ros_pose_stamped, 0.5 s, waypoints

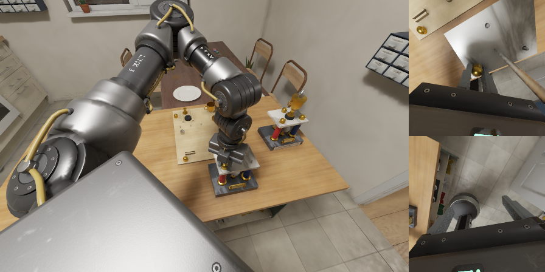R 527 -352 265, 0 0 -100, 0 -100 0, 110. L 381 190 159, 0 0 -100, 23 -97 0, 23. Base. Head 41 48. Camera 110 51 637, 51 44 -74, 65 -76 0
right_pose: {position: {x: 0.5274, y: -0.3520, z: 0.2647}, orientation: {x: -1.000, y: 0.000, z: 0.000, w: 0.000}}
right_gripper: {position: 0.1100}
left_pose: {position: {x: 0.3805, y: 0.1895, z: 0.1592}, orientation: {x: 0.993, y: 0.117, z: -0.001, w: 0.002}}
left_gripper: {position: 0.0229}
base: {forward: 0.0000, left: 0.0000, turn_left: 0.000}
head: {pan: 0.711, tilt: 0.834}

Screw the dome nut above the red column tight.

right_pose: {position: {x: 0.5274, y: -0.3520, z: 0.2648}, orientation: {x: -1.000, y: 0.000, z: 0.000, w: 0.000}}
left_pose: {position: {x: 0.3805, y: 0.1897, z: 0.1592}, orientation: {x: 0.872, y: -0.490, z: -0.002, w: 0.001}}
left_gripper: {position: 0.0126}
